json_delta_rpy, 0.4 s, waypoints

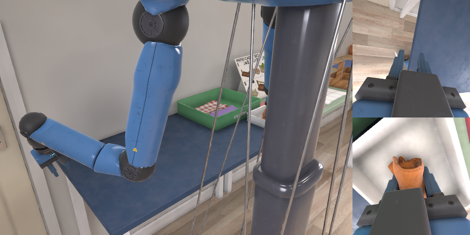R 358 -685 849, 16 -5 -99, -33 -94 0, 49. L 473 395 952, 31 -23 -92, 1 -97 25, 32. Base. Camera -395 552 1477, 72 -56 -41, -62 -78 -4

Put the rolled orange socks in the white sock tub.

{"right": {"position": {"x": 1.1, "y": 0.8, "z": 0.8}, "rotation": {"roll": 0.0, "pitch": 0.0, "yaw": -0.1}, "grip": 0.74}, "left": {"position": {"x": 0.2, "y": -0.4, "z": 0.2}}}
